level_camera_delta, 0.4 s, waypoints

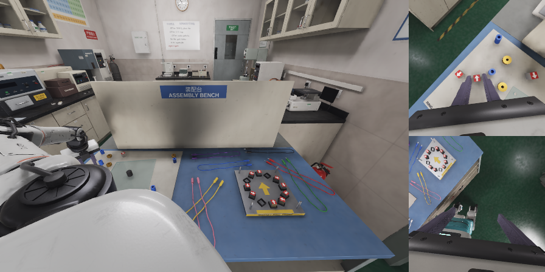R 310 50 -65, 0 100 0, 59 0 -81, 128. L -621 531 544, -29 93 23, 64 1 77, 33. Base. Head 54 32. Camera 575, 0 53 85, 100 0 0

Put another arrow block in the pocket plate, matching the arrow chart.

R500500500 L500508500500501500500 B500500500
